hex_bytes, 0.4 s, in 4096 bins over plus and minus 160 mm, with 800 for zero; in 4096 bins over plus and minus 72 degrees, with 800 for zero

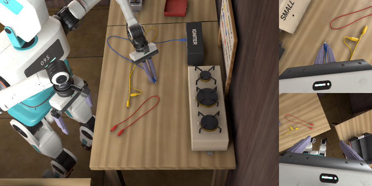R -336 1112 721, 0 100 0, -57 0 -82, 128. L -72 1413 1118, 22 91 -36, -85 0 -52, 13. Base. Camera 1430, -8 80 59, 100 10 0

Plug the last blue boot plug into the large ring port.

80080080080080080000082A80279A7FC863802FFF800800800
